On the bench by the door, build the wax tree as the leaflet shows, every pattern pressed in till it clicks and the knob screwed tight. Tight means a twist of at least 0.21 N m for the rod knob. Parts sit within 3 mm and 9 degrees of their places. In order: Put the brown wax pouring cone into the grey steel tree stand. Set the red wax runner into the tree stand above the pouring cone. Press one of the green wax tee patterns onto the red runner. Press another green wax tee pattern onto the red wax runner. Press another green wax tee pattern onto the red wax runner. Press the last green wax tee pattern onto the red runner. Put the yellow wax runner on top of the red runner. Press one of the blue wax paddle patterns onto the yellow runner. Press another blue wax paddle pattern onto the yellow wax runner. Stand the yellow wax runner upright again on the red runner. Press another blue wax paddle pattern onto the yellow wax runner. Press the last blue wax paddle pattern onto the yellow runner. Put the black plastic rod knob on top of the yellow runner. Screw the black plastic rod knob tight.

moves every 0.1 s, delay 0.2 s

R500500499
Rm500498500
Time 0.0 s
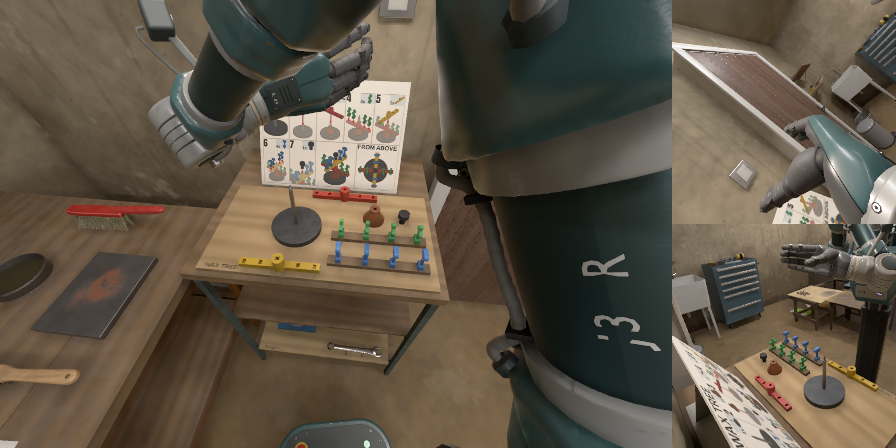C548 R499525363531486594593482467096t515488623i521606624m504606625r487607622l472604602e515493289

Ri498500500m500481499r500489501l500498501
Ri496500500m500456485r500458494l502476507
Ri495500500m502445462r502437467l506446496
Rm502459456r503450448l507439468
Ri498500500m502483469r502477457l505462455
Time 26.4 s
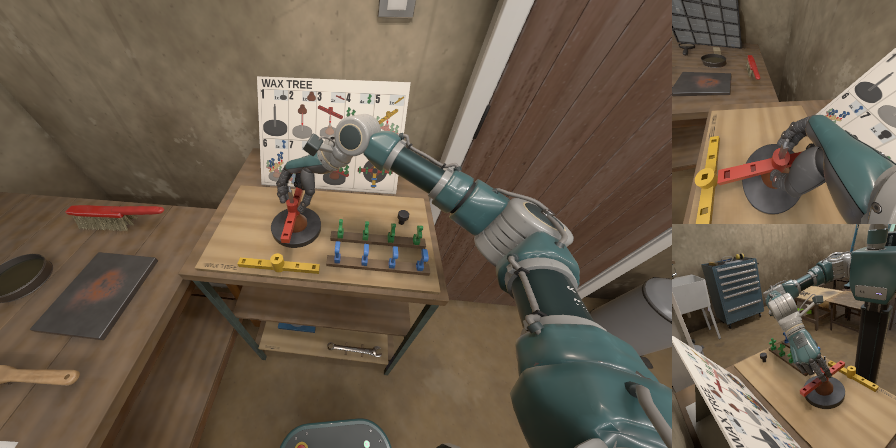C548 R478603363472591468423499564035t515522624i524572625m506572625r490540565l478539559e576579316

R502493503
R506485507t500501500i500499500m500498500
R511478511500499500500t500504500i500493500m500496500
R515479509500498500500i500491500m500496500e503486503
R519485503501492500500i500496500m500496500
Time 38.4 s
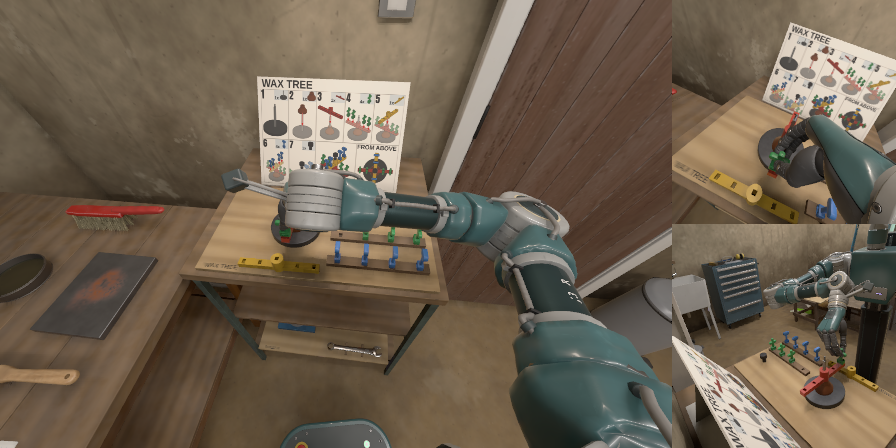C548 R476597342463592508505494600006t515536624i523558625m506557625r489542556l478542551e574576317

Rt500499500i500501500
Ri500499500
Ri500499500
hold
R499494499
R499484499t500499500m500502500r500500501l500500501
R501476499500499500500t500497500i500503500m500503500r500500503l501498503
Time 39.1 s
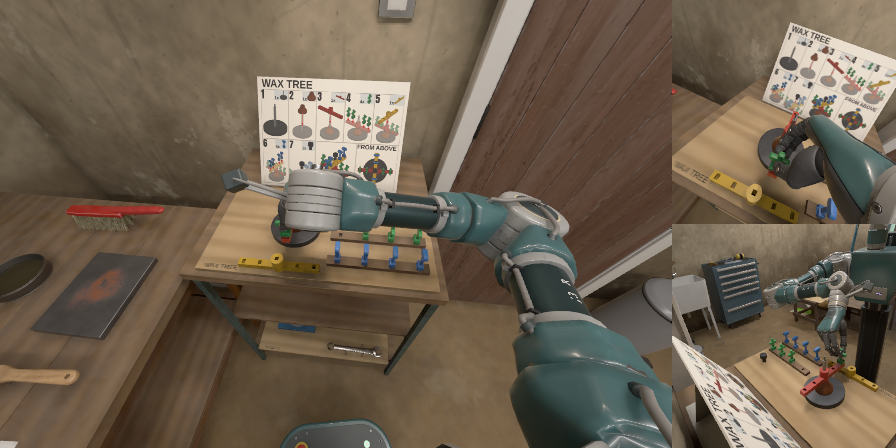C548 R476597342463592508505494600009t515535624i523559625m506559625r489542556l478542551e574576317

R505475500500497500500m500503500r500500503
R510481502500492500500t500497500r500499504l501497503
R515491504500486500500i500502501r500500504l501498503
R517498504500481500500
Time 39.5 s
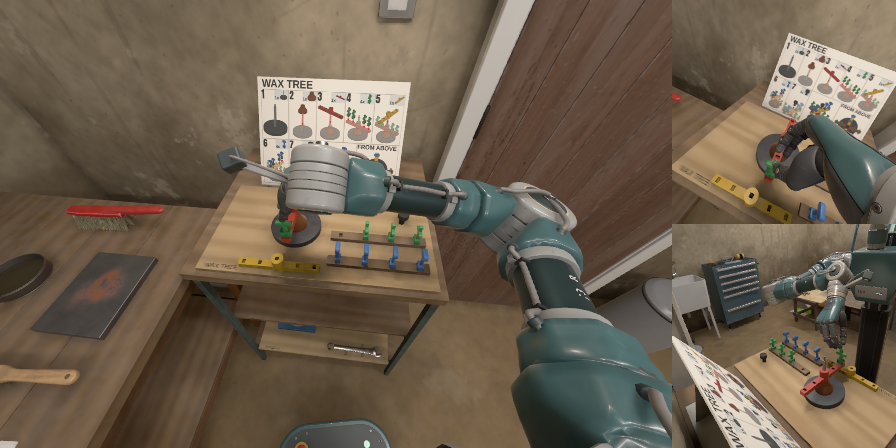C548 R478589343463592507502494600015t515532624i523561625m506562625r490542559l479540554e574573318

R518502504500480500500t500499501r500500503l500500502
R517503504500480500500m500501501l500500502e533500481
R517504505500480500500r500500502
R517504505500480500500m500501500r500500502l500500502
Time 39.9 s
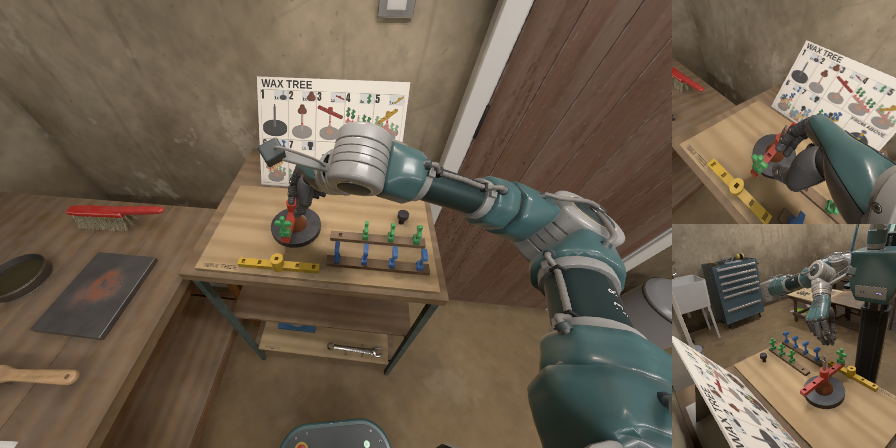C548 R485588344462593497477494597017t515530624i523563626m506563625r490542563l479539557e586572313

R517505505500480500500
R517505504500480501500r500499501
R518505504500480500500
R518506504500480500500
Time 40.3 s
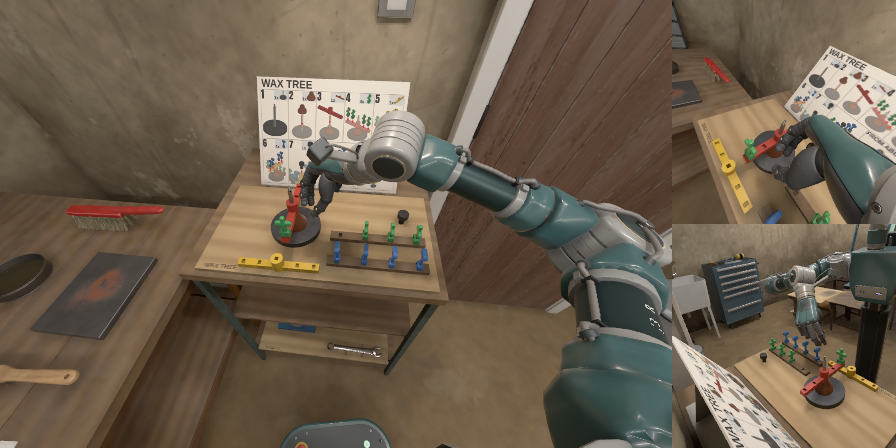C548 R492590346465593487451494587018t515530625i523563626m506564625r490541565l478539559e595572306

R517506505500480500500
R517506505500480500500
R517507504500479500500
R518507504501479500500
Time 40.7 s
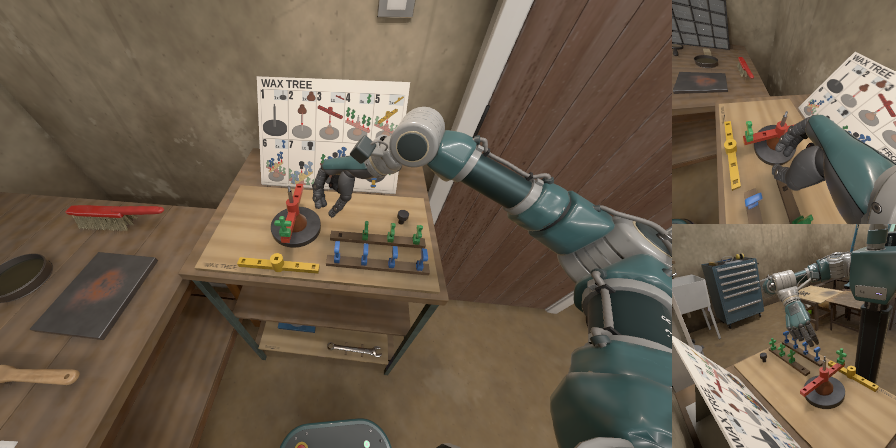C548 R500592348470593477429494570018t515530625i523563626m506564625r490541566l478539559e599573302

R518508504501479500500
R518508504500480499500
R518508504500480499500
R518509504500480500500
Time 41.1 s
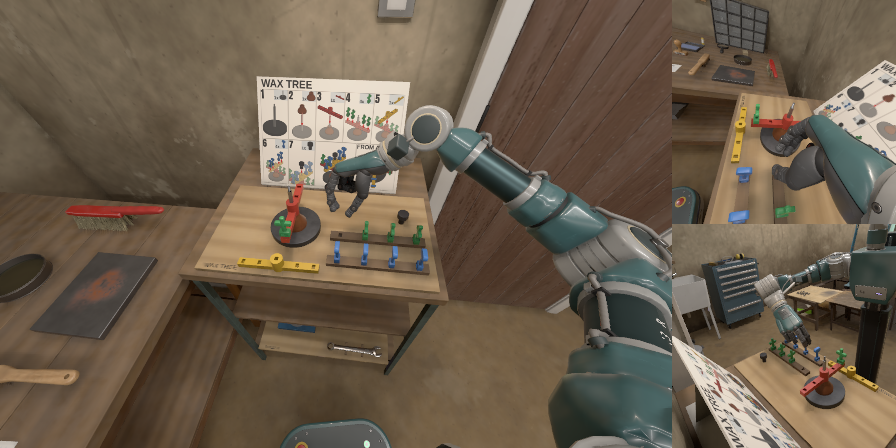C548 R507595350477593470412494547018t515530625i523563626m506564625r490541566l478539559e599576302

R518510504500480500500
R519511504500482500500
R518512504500486499500
R515513503500491499500
